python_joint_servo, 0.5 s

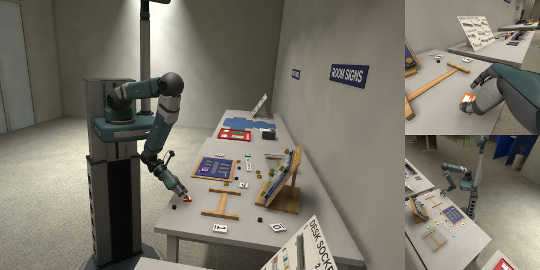R joints -21 67 140 -84 60, 413 172 32, 29 67 -69, 92 -40 0, 27, tips 16 19 124, 15 76 126, 6 45 63. Torso joints 766. Base. Camera 1313 -355 606, -80 53 -28, 54 84 5
arm.servo_j([-0.360, 1.169, 2.448, -1.462, 1.054])
arm.gripper.move(0.027)
arm.move_thumb(0.016, 0.019, 0.124)
arm.move_index(0.015, 0.076, 0.126)
arm.move_middle(0.006, 0.045, 0.063)
torso.move(0.766)
base.move(0.000, 0.000, 0.000)

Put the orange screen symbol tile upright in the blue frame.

arm.servo_j([-0.396, 0.870, 2.421, -0.832, 0.352])
arm.gripper.move(0.025)
arm.move_thumb(0.015, 0.019, 0.124)
arm.move_index(0.015, 0.075, 0.126)
arm.move_middle(0.006, 0.044, 0.074)
base.move(0.000, 0.000, 0.001)
